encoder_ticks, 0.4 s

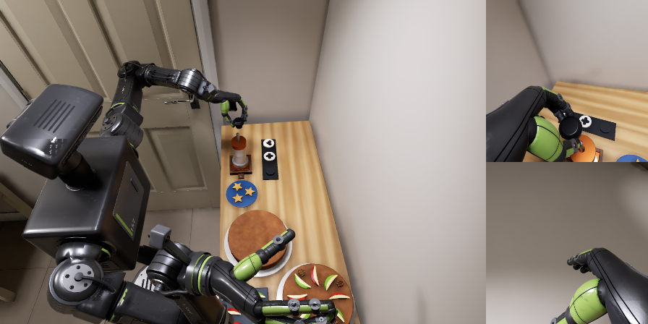R joints 58 14 -2 134 -11 -89 94, 487 -276 572, 94 30 17, 27 -94 20, 96, tips 15 -12 123, 21 106 124, 4 106 125, -13 107 122, -28 104 102. L joints 114 100 -98 137 67 -73 84, 388 367 249, 26 -33 -91, -80 -60 -1, 30, tips 15 -24 124, 24 -70 125, 6 -69 125, -10 -43 56, -22 -42 51. Torso joints 466. Base. Camera 416 -413 992, -2 62 -78, 100 -3 -5
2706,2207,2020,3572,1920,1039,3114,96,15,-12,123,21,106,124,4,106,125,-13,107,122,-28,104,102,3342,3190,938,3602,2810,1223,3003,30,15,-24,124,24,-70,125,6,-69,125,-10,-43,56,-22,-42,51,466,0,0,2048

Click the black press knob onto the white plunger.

2706,2207,2019,3572,1919,1039,3114,96,15,-12,123,21,106,124,4,106,125,-13,107,122,-28,104,102,3316,3195,920,3640,2769,1238,3047,16,20,-61,109,21,-48,118,5,-51,118,-11,-42,56,-22,-42,51,466,0,0,2048
